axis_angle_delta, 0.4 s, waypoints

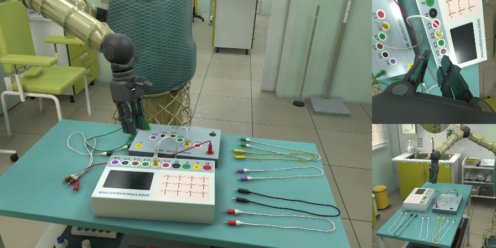R 703 224 179, 8 17 -98, 92 -40 0, 28. Camera 1505 591 664, -85 -22 -48, -26 97 2

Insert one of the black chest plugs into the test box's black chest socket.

position: -3.7 -3.6 -0.6; rotation: -0.17 0.14 -0.98 28.2; gripper: 2.8
